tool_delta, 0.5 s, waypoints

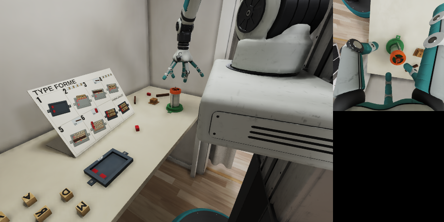R 88 234 847, 0 100 0, -33 0 95, 84, tips 0 -50 146, 113 -37 129, 30 41 146, -30 41 146, -112 -36 129. Base. Camera 1316, 1 47 88, 100 -2 0

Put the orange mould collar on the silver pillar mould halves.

done
